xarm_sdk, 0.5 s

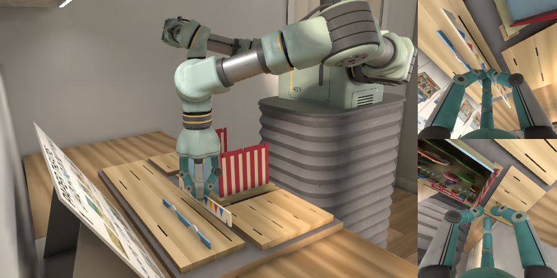R 418 -122 180, 0 1 -100, 1 -100 -1, 14, tips 0 -16 147, 13 8 147, -13 7 147. L 570 148 91, 1 0 -100, -100 0 -1, 0, tips 0 9 147, 6 -5 146, -6 -5 146. Base. Camera 878 736 408, -47 -83 -28, -86 50 -4
right.set_servo_cartesian([418.2, -121.5, 179.9, -179.4, 0.1, 0.7])
right.set_gripper_position(87)
right.move_thumb(0.0, -15.5, 146.6)
right.move_index(13.3, 8.0, 146.9)
right.move_middle(-12.6, 7.5, 146.6)
left.set_servo_cartesian([570.5, 147.6, 90.8, -179.7, -0.2, -90.0])
left.set_gripper_position(0)
left.move_thumb(0.0, 8.7, 147.0)
left.move_index(5.7, -4.9, 146.2)
left.move_middle(-6.1, -4.9, 146.3)
base.move(0.0, 0.0, 0.0)

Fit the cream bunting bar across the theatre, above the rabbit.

right.set_servo_cartesian([416.5, -197.7, 190.9, -179.8, 0.0, 0.7])
right.set_gripper_position(89)
right.move_thumb(0.0, -15.4, 146.6)
right.move_index(13.7, 8.1, 147.0)
right.move_middle(-13.6, 7.5, 146.6)
left.set_servo_cartesian([520.1, 100.8, 180.3, -179.8, -0.2, -90.0])
left.set_gripper_position(12)
left.move_thumb(0.0, -5.3, 139.0)
left.move_index(-9.3, 6.0, 136.2)
left.move_middle(7.9, 6.0, 136.3)
base.move(0.0, -0.1, 0.0)
